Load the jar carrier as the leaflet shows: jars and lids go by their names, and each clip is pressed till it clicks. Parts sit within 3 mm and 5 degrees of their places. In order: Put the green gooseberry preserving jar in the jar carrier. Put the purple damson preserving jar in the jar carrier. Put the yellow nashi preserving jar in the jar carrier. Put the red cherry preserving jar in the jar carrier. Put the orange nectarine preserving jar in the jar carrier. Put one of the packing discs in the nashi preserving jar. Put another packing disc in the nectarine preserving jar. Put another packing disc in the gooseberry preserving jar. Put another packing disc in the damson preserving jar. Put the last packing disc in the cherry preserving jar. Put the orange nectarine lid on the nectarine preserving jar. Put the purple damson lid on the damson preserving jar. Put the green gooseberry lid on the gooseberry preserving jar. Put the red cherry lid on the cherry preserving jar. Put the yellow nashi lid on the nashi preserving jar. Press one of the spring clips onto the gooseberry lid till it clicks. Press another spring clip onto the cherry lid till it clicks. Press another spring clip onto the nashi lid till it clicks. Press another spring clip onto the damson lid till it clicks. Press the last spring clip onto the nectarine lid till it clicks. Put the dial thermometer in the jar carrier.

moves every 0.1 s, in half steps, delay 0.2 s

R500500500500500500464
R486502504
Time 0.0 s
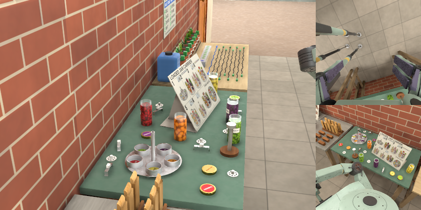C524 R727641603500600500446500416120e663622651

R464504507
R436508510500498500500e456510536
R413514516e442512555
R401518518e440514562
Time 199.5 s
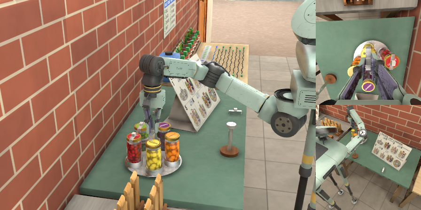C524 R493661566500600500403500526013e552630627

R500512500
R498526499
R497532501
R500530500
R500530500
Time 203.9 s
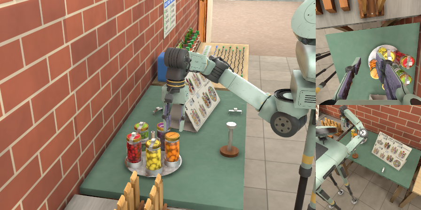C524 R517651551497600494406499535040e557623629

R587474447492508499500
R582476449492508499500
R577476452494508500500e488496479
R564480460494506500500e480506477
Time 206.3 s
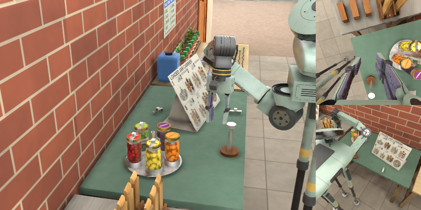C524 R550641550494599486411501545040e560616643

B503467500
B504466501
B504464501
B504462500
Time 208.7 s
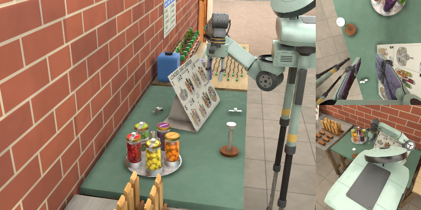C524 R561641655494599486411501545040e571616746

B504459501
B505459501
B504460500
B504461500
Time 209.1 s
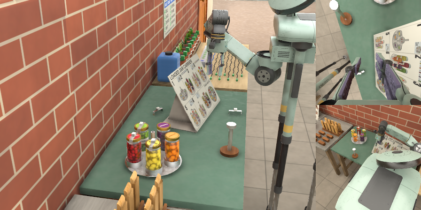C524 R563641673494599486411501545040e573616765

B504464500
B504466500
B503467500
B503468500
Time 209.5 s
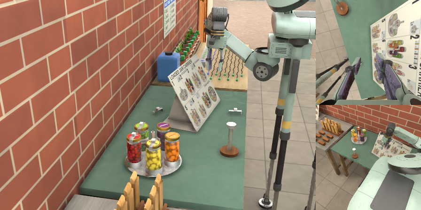C524 R565641690494599486411501545040e575616782

B503470500
B503472500
B503474500
B503477500
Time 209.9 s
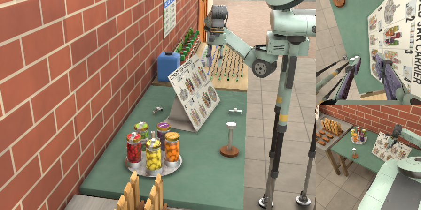C524 R566641704494599486411501545040e576616795

B502479500
B502481500
B502483500
B501485500
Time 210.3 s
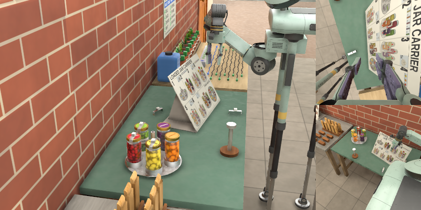C524 R567641715495599486411501545040e577616807

B501488500
B501491500
B501493500
B500495500
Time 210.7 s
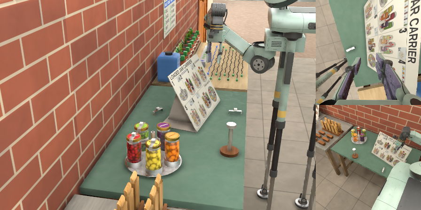C524 R568641720494599486411501545040e578616812

hold
hold
hold
hold
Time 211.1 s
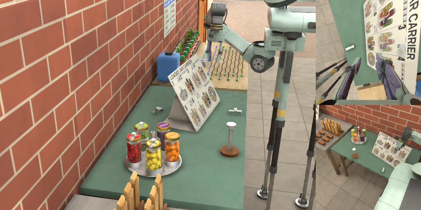C524 R568641723494599486411501545040e578616814

hold
R479488501498502499500
R455474502497504501500
R432466503496506501500
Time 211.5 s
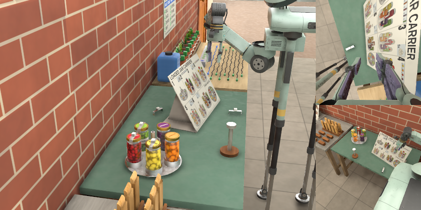C524 R568641722494599486411501545040e578616814

R417462502494508500500
R405466502493508502500
R398472504493510502500
R397482506493510502500
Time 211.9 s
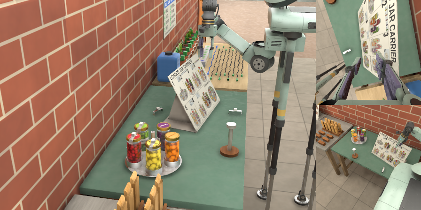C524 R552633723494598482413504549040e577616810

R397494506493510502500
R398516502492510504500
R403536500492508504500
R413558495493508502500
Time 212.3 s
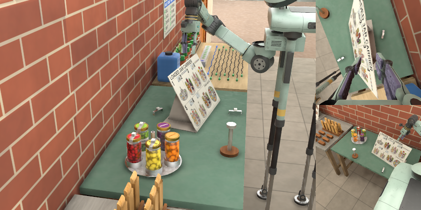C524 R533630724493597478416506554040e574616806

R425574486493508502500
R437584479495506503500
R447590474495506503500
R454594472495506503500
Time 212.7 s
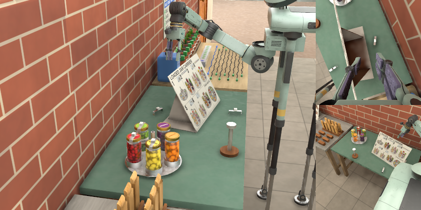C524 R513643722491596473420509559040e567626802

R461596470496506501500
R466596468496504501500
R470598465496504501500
R471596465495504503500
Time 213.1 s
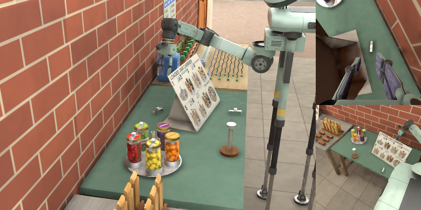C524 R504661717490595472422510562040e564633801

R475588467495504503500e482556486
R482570473496504501500e489544490
R488550479e491528489
R493528489
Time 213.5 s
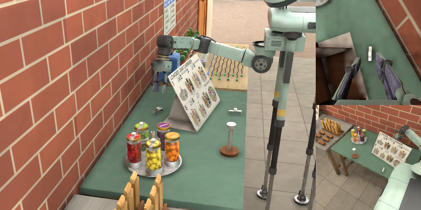C524 R498681710488594469423511563040e560644798

R497512495
hold
hold
hold
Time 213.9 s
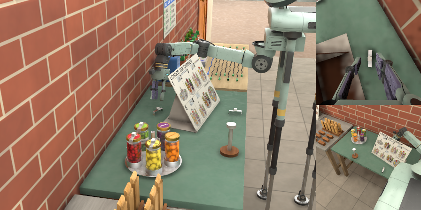C524 R496688707488594468424512564040e558649796

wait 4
R500500500500502500500
hold
hold
R501520498500500500496
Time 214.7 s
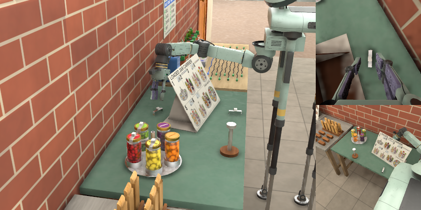C524 R496688707488594468425512564040e558648796

R503540499500500500486
R502550501
R499546502
R500536500
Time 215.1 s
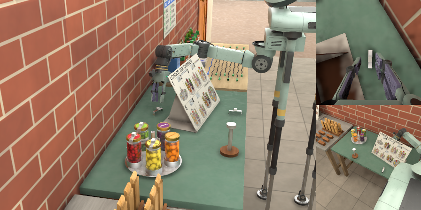C524 R496692707488594468425512565035e558650797

R500526500
R500512500
hold
hold
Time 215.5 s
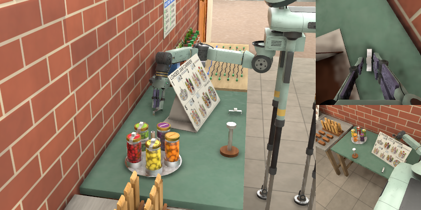C524 R496700707488594468425512565026e558654798

R500500500500500500474
hold
hold
hold
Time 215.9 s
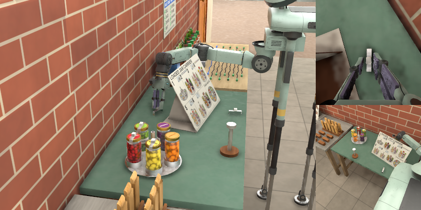C524 R496701707488594468425512565020e558655798

hold
hold
hold
hold
